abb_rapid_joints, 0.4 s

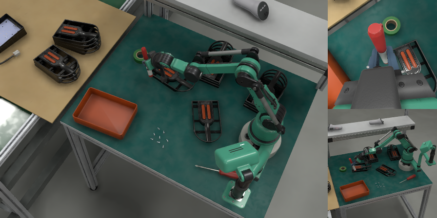R joints -1 38 126 -22 54 32, 490 -47 861, 59 -30 -75, -42 -91 3, 15. Camera 28 741 2063, 22 -46 -86, -88 -48 3
MoveAbsJ [-0.9,37.8,125.7,-22.2,54.2,32.0], vmax, fine, tool0;
g_MoveTo 15.4;

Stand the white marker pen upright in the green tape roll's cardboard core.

MoveAbsJ [5.6,51.9,126.5,-29.7,38.4,35.4], vmax, fine, tool0;
g_MoveTo 0.0;
